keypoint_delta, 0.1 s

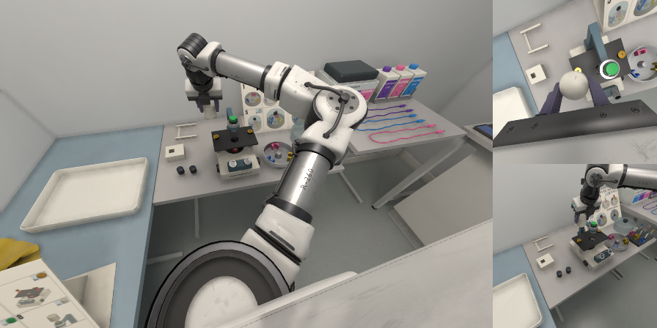R -138 361 569, -4 93 37, 100 1 9, 47. Base. Head -17 50. Camera 1451, 0 77 64, 100 0 0

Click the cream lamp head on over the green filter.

R546488509511499501492499497 E501500
